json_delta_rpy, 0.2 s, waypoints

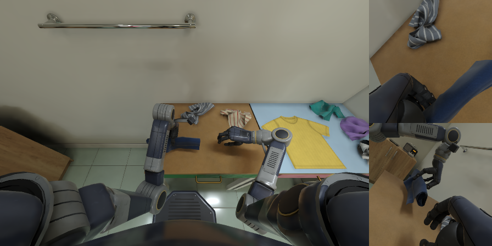R 391 -200 873, 14 43 -89, 27 85 46, 24, tips 15 27 124, 24 67 125, 6 66 125, -10 40 66, -21 39 59. L 411 53 865, -42 3 -91, -90 11 42, 31, tips 16 -14 124, 21 -60 127, 4 -59 128, -13 -61 121, -27 -50 109. Base. Head 0 54. Camera 105 -1 1447, 58 0 -81, 0 -100 0

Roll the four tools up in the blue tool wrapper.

{"right": {"position": {"x": 0.1, "y": -0.1, "z": -0.1}, "grip": 0.26, "thumb": {"thumb_x": -0.7, "thumb_y": -0.8, "thumb_z": 0.5}, "middle": {"middle_x": -0.1, "middle_y": 0.2, "middle_z": -0.1}, "ring": {"ring_x": 0.0, "ring_y": -0.1, "ring_z": 0.0}, "little": {"little_x": 0.1, "little_y": 0.4, "little_z": -0.2}}, "left": {"position": {"x": 9.9, "y": 3.6, "z": 2.1}, "rotation": {"roll": -1.3, "pitch": -3.5, "yaw": -5.0}, "grip": 0.17, "thumb": {"thumb_x": 1.0, "thumb_y": -24.0, "thumb_z": -4.0}, "index": {"index_x": -1.0, "index_y": 17.0, "index_z": -6.0}, "middle": {"middle_x": 1.0, "middle_y": 12.0, "middle_z": -5.0}, "ring": {"ring_x": 0.1, "ring_y": 0.5, "ring_z": 0.4}, "little": {"little_x": 0.1, "little_y": 0.1, "little_z": 0.0}}, "base": {"forward": -0.2, "left": -0.1, "turn_left": 0.0}, "head": {"pan": -0.1, "tilt": 0.0}}
